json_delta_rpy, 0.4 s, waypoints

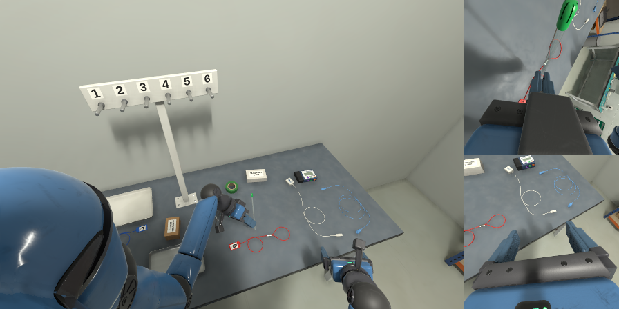R 493 -147 158, 73 12 -67, 34 -92 20, 94. L 500 161 67, 21 -66 -72, -25 -75 61, 6. Base. Head 28 44. Camera 103 38 855, 63 33 -70, 47 -88 0

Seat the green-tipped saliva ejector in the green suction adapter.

{"right": {"position": {"x": -0.2, "y": 0.1, "z": 0.1}}, "left": {"position": {"x": -23.3, "y": -12.0, "z": 20.5}, "rotation": {"roll": 14.7, "pitch": -27.3, "yaw": -23.3}}, "base": {"forward": 0.1, "left": -0.1, "turn_left": 0.0}}
